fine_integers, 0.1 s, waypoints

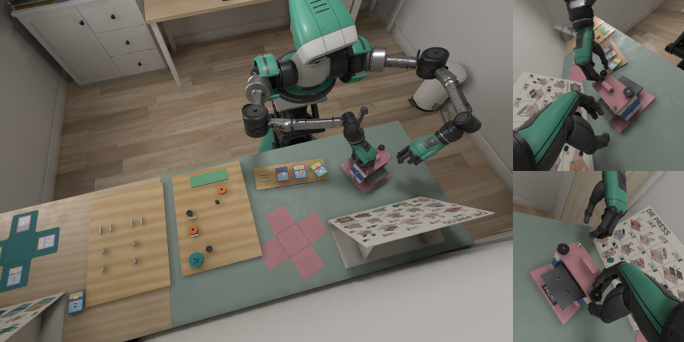R 519 76 121, 0 -2 -100, 76 66 -1, 28, tips 15 25 124, 23 68 126, 6 68 125, -10 40 66, -21 39 60. L 563 246 148, 0 1 -100, -11 99 1, 34, tips 16 -22 124, 24 -71 125, 6 -72 125, -10 -41 67, -21 -39 60. Base. Camera 886 -415 1021, -43 7 -90, 24 97 -4
51909,7564,12135,13019,28550,-239,2768,1496,2545,12448,2347,6819,12572,605,6808,12515,-954,4042,6578,-2136,3892,5960,56346,24614,14765,1677,-31364,-159,3446,1562,-2201,12398,2394,-7120,12500,618,-7175,12493,-981,-4052,6651,-2089,-3881,5979,0,0,0

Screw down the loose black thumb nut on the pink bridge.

52023,7554,12092,6870,30675,-164,1839,1497,3055,12448,2347,6323,12572,605,6309,12515,-955,4042,6582,-2121,3892,5979,56351,24545,14725,1679,-31415,-63,3430,1673,-2110,12398,2400,-7138,12514,622,-7174,12492,-985,-4062,6649,-2062,-3872,5982,9,25,2
